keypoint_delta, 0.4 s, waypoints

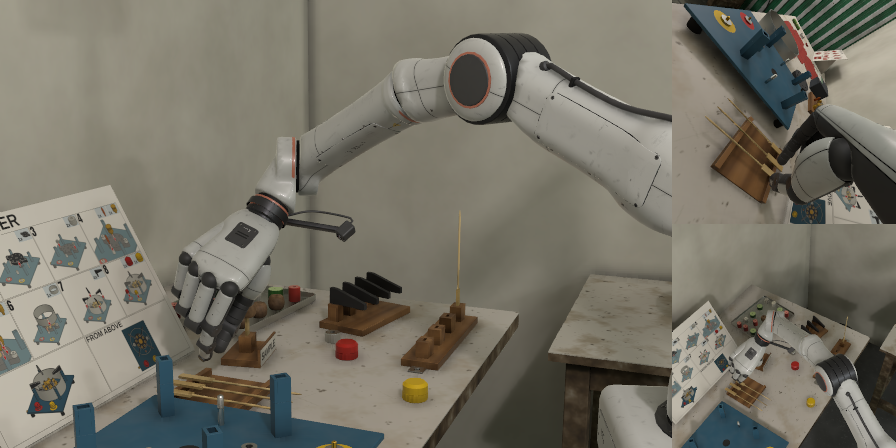R -178 453 1278, -33 94 10, -40 -5 -91, 5, tips 22 47 177, 22 86 178, 9 62 105, -14 57 94, -30 55 84. Base. Camera 522, 0 21 98, 100 0 0

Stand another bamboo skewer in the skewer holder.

R493510495499500501504502509t500500500i500500500m500500500r500500500l500500500 B500500500
